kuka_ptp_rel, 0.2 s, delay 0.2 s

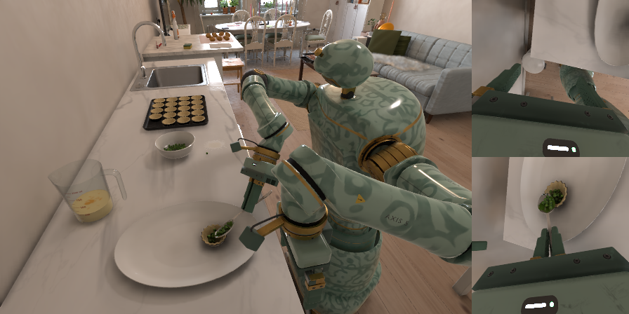R joints 128 -11 -96 85 -120 66 75, 497 238 76, 44 49 -75, 33 -87 -37, 7. L joints 165 72 -128 98 164 -140 78, 448 448 123, -6 0 -100, 0 -100 0, 110. Torso joints 184. Camera 586 690 547, -11 -82 -57, -99 15 -3

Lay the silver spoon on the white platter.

R: PTP_REL {A1 -3.16, A2 1.57, A3 3.42, A4 -3.59, A5 6.47, A6 0.46, A7 -5.44}
R: GRIP(0.0)
